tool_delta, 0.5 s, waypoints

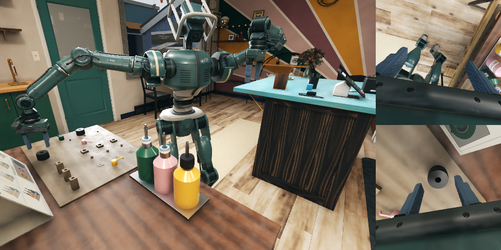R -690 424 751, -2 100 -1, -94 -2 -35, 59. L 289 113 827, 0 100 0, -61 0 -80, 110. Base. Camera 1307, 1 38 92, 100 -2 0

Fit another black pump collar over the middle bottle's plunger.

R494497548 B500500500
